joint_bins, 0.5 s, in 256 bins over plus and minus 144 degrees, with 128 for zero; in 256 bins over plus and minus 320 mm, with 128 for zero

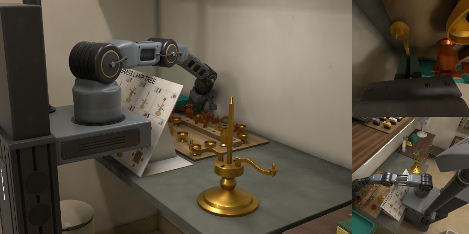R joints -23 85 33 30 45 -89, 671 333 46, 17 46 -87, -98 -2 -20, 6. Torso joints 575. Base. Camera -419 -1150 533, 53 80 -28, 84 -55 1

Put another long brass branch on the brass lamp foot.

129 119 139 128 127 128 0 128 128 128 128
